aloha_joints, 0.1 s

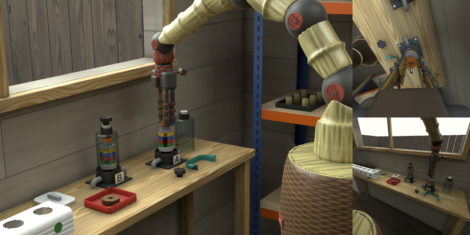R joints 45 36 23 62 0 58 -81, 543 -516 169, 0 -1 -100, 59 -81 0, 32. Torso joints 245. Base. Camera 465 1496 695, 2 -97 -25, -100 -1 -2
[0.789, 0.634, 0.408, 1.082, -0.006, 1.008, -1.414, 0.24, 0.245, 0.000, 0.000, 0.000]

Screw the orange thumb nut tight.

[0.791, 0.631, 0.410, 1.087, -0.002, 1.002, -0.860, 0.15, 0.245, 0.000, 0.000, 0.000]
